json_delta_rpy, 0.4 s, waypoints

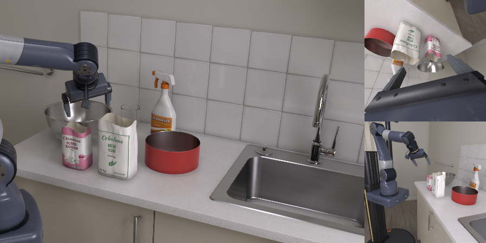R 339 102 273, 18 58 -80, -98 2 -20, 110. Camera -10 -1306 762, 40 85 -34, 91 -41 6

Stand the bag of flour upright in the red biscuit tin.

{"arm": {"position": {"x": 23.1, "y": 32.5, "z": -7.7}, "rotation": {"roll": -23.1, "pitch": -2.4, "yaw": 12.5}}}
